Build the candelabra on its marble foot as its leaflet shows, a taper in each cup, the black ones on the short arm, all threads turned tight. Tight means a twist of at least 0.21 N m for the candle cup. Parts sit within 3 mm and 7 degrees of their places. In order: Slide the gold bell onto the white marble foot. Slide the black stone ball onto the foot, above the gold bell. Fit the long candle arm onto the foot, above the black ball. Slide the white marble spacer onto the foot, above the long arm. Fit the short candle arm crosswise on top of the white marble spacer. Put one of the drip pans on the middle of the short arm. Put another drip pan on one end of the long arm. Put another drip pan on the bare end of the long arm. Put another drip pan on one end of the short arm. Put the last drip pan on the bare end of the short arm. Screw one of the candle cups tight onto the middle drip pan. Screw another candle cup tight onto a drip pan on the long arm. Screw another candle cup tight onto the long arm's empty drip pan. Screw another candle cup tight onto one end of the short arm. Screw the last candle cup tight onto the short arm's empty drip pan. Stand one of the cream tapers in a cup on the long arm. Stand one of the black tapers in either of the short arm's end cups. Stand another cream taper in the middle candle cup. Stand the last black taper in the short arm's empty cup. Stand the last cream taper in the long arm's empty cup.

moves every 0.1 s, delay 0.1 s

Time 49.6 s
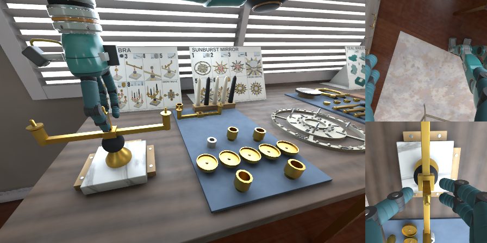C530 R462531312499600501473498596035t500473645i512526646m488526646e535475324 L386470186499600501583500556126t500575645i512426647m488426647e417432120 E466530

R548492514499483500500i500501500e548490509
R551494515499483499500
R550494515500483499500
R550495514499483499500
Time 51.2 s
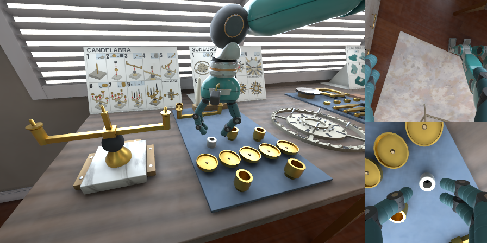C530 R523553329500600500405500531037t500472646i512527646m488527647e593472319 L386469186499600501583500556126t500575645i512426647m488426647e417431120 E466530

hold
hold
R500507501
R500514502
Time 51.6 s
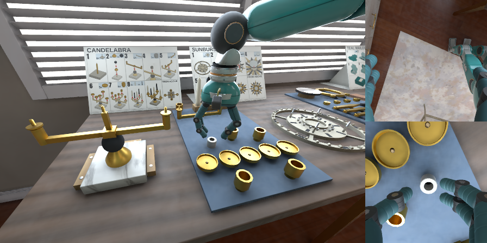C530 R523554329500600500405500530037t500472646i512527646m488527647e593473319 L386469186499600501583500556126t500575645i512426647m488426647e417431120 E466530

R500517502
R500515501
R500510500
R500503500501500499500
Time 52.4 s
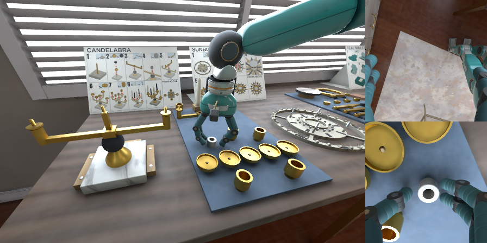C530 R523562330500600500405500530037t500472646i512527646m488527647e592477319 L386469186499600501583500556126t500575645i512426647m488426647e417432120 E466530

Rt500513500i500489501m500488500
Ri500489500m500487500
Rt500508500i500488500m500489500
Rt500506497i500495498m500496498
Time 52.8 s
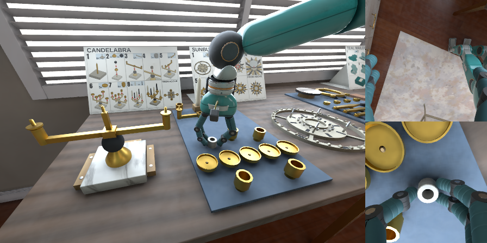C530 R523562330500600500405500530021t500481646i512520647m488518647e592477319 L386469186499600501583500556126t500575645i512426647m488426647e417431120 E466530

Rt500514493i500489495m500491495
R500499500t500517492i500488494m500490495
R500493500t500518493i500486495m500488496
R498485500500499500500i500485495m500488496
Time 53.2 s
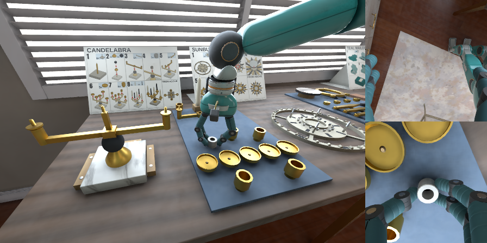C530 R523562330500600500405500530018t500483645i512519647m488516646e592477319 L386469186499600501583500556126t500575645i512426647m488426647e417431120 E466530

R489475502500496500500
R477466504500493500500
R469462505500491500500
R464461505500491500500
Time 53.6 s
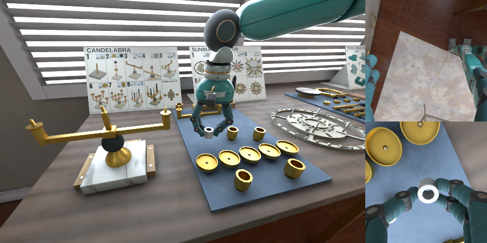C530 R518551330500600500403500524018t500483645i512520647m488517646e589474321 L386469186499600501583500556126t500575645i512426647m488426647e417432120 E466530

R462461505500491500500e467489511
R462461505500491500500
R461463502500490500500
R459466498500490500500
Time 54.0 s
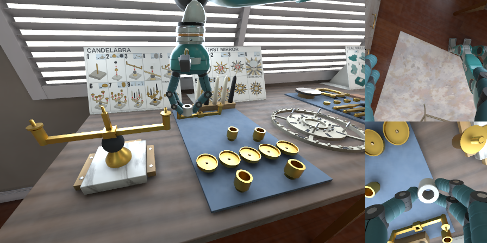C530 R502534333500600500401500511018t500483645i512520647m488517646e576470325 L386469186499600501583500556126t500575645i512426647m488426647e417432120 E466530

R457468493500490500500
R456472488500490500500
R455478481500489500500
R456483476500490500500
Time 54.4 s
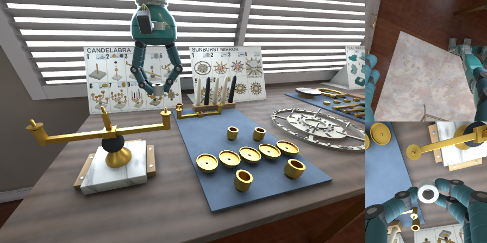C530 R484521330500600500400500495018t500483645i512520647m488517646e558467328 L386470186499600501583500556126t500575645i512426647m488426647e417432120 E466530

R458490472500490500500e457494494
R463495472501491500500
R472497478501494501500
R483500485500497501500
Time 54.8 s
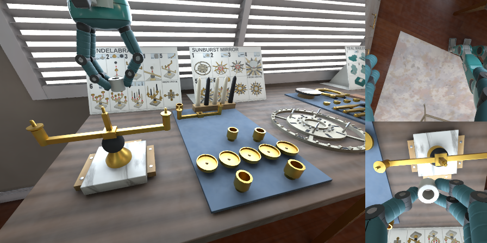C530 R465516319500600500402500480018t500483645i512520647m488517646e539465325 L386470186499600501583500556126t500575645i512426647m488426647e417432120 E466530

R493500493
R498500498500499500500
hold
hold
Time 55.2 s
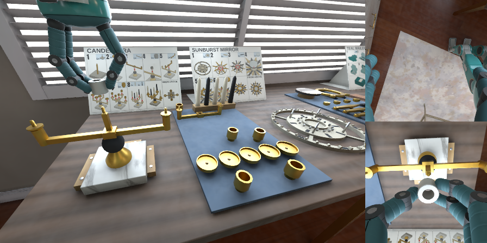C530 R461516315500600500403500477018t500483645i512520647m488517646e534465324 L386470186499600501583500556126t500575645i512426647m488426647e417432120 E466530

R501503498499500501500
R501506496498500501500
R501507496
R500507496499500501500
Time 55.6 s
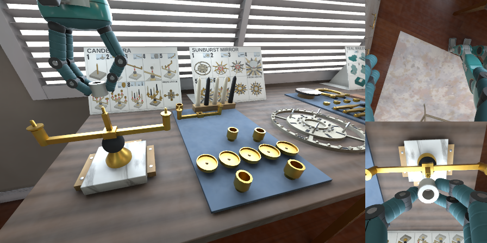C530 R461517314499600499403499477018t500483645i512520647m488517646e535466324 L386470186499600501583500556126t500575645i512426647m488426647e417432120 E466530

R500508497
R500508498499500500500
R500510499
R500512500
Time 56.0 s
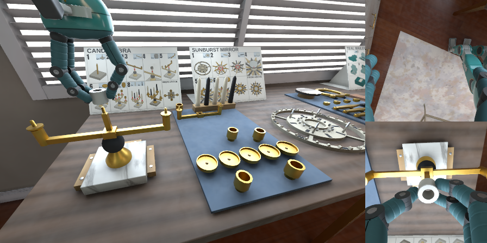C530 R461520313499600498403498477018t500483645i512520647m488517646e535468324 L386470186499600501583500556126t500575645i512426647m488426647e417432120 E466530

R500512500
R500511500
R500512500
R500514500
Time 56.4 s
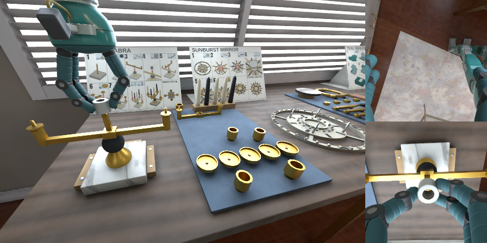C530 R461525313499600497403498477018t500483645i512520647m488517646e535471324 L386470186499600501583500556126t500575645i512426647m488426647e417432120 E466530

R500517500
R500519500
R500516500
R500511500
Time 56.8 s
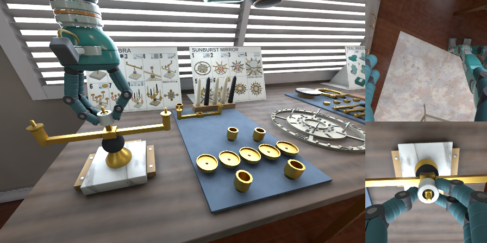C530 R461533313499600497403498477018t500483645i512520647m488517646e535475324 L386470186499600501583500556126t500575645i512426647m488426647e417432120 E466530

R500505500
hold
hold
Rt500512495i500488496m500491497
R500500500t500504499i500496499m500497499
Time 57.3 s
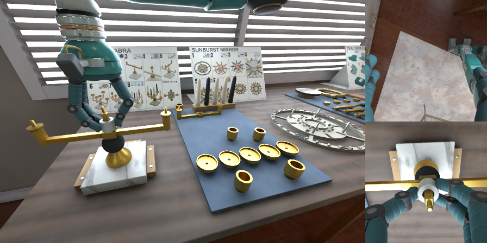C530 R461536313499600497403498477018t500483645i512520647m488517646e535476324 L386470186499600501583500556126t500575645i512426647m488426647e417432120 E466530

Rt500499500i500501500m500501500
Rt500498500i500502500m500502500
Rt500497500i500503500m500503500
Rt500496500i500504500m500504500
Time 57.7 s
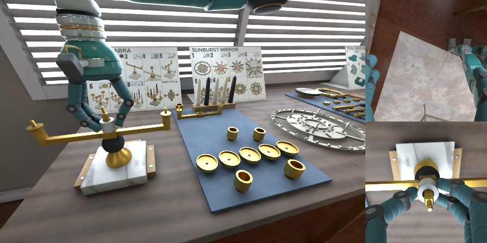C530 R461536313499600497403498477022t500481646i512522647m488518647e535477324 L386470186499600501583500556126t500575645i512426647m488426647e417432120 E466530

Rt500492500i500507500m500508500
Ri500504500
hold
Rm500502500
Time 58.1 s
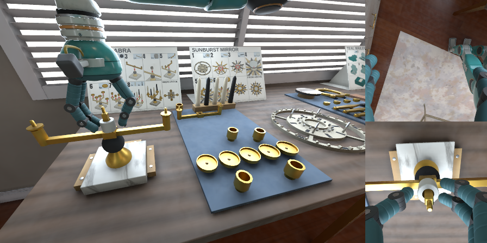C530 R461536313499600497403498477036t500473646i512527647m488525647e535476324 L386470186499600501583500556126t500575645i512426647m488426647e417432120 E466530

hold
R500498500
R500496500
R500490500
R500484500500499500500
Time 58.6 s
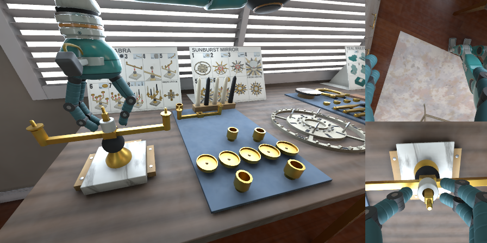C530 R461535313499600497403498477037t500472646i512527647m488526647e535476324 L386470186499600501583500556126t500575645i512426647m488426647e417432120 E466530

R500474500500494500500
R501468501500489500500e499479502
R503468504500484500500
R507476509500482500500
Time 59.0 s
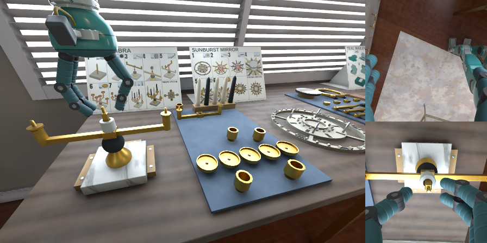C530 R461524313499600497405498469037t500472646i512527647m488526647e535470324 L386470186499600501583500556126t500575645i512426647m488426647e417432120 E466530

R514490518501482500500
R520505526501481500500
R524515531500481500500
R525518532500481500500
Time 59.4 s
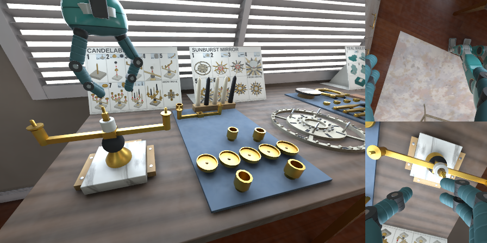C530 R467519320499600498417498444037t500472646i512527647m488526647e541467326 L386470186499600501583500556126t500575645i512426647m488426647e417432120 E466530

R525518532501482500500
R525518532501482500500
R525518532500481500500
R525518532500481500500
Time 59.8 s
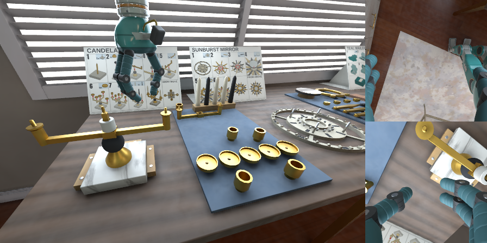C530 R478527334500600498436498423037t500472646i512527647m488526647e552470327 L386470186499600501583500556126t500575645i512426647m488426647e417432120 E466530

R524518532501481500500e518502500
R525518533501481500500
R525517532501481501500
R525518532501481501500
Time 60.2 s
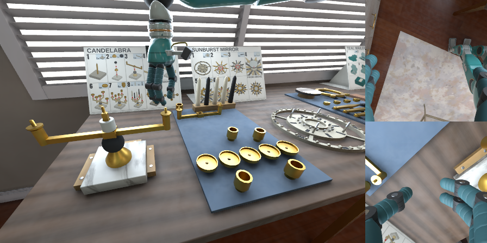C530 R489535348500600498460499408037t500472646i512527647m488526647e560472327 L386470186499600501583500556126t500575645i512426647m488426647e417432120 E466530

R524518532501481500500
R524518532501481500500
R524518532501482500500
R525518531501482500500
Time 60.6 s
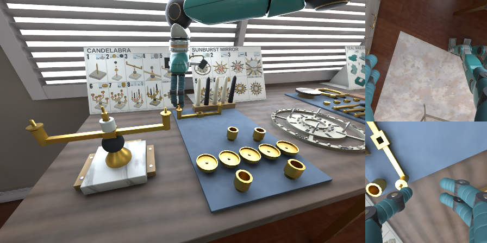C530 R500543362500600499488499401037t500472646i512527647m488526647e564475327 L386470186499600501583500556126t500575645i512426647m488426647e417432120 E466530

R522521527501482500500
R518523523501483500500
R510520515501487500500
R505515507500492500500
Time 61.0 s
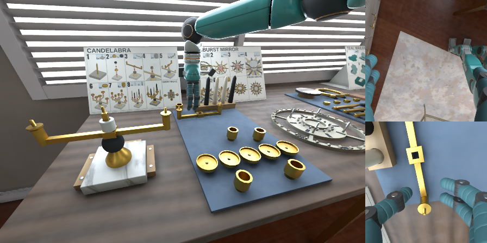C530 R510552374500600500514500401037t500472646i512527647m488526647e565479326 L386470186499600501583500556126t500575645i512426647m488426647e417432120 E466530

R502507503500496500500
R501502501
hold
hold
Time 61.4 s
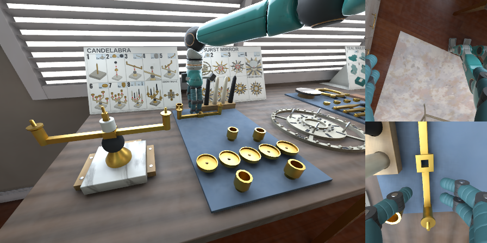C530 R511556376500600499522499402037t500472646i512527647m488526647e564481326 L386470186499600501583500556126t500575645i512426647m488426647e417432120 E466530

R498507500501500500500t500505500i500494500m500495500
R497514500
R498518499t500505500i500494500m500495500e495506499
R500516500t500501500i500498500m500499500
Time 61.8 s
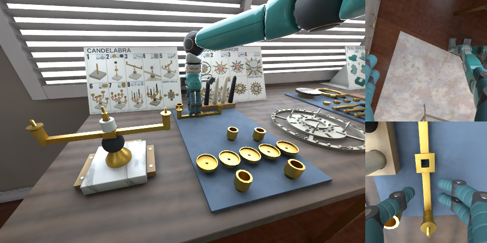C530 R511560376500600500522500402029t500476646i512523647m488523647e563483326 L386470186499600501583500556126t500575645i512426647m488426647e417432120 E466530

R499510500t500507498i500494498m500494499
Rt500503500i500498500m500497500
Rt500508498i500493498m500494498
Rt500513495i500489496m500489496
